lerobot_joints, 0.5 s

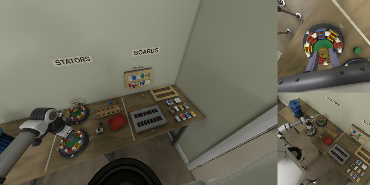R joints -95 85 92 114 96 91 -164, 592 278 76, -1 1 -100, 58 82 1, 31. Torso joints 630. Base. Camera 248 -26 648, 69 -23 -68, -32 -95 0
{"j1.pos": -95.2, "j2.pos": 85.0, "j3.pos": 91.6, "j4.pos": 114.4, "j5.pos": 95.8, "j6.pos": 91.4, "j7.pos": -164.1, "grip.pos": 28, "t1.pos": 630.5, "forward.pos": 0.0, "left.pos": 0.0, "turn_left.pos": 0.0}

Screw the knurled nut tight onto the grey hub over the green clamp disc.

{"j1.pos": -95.6, "j2.pos": 86.6, "j3.pos": 92.7, "j4.pos": 115.2, "j5.pos": 95.2, "j6.pos": 89.2, "j7.pos": -119.0, "grip.pos": 0, "t1.pos": 628.7, "forward.pos": 0.0, "left.pos": 0.0, "turn_left.pos": 0.0}
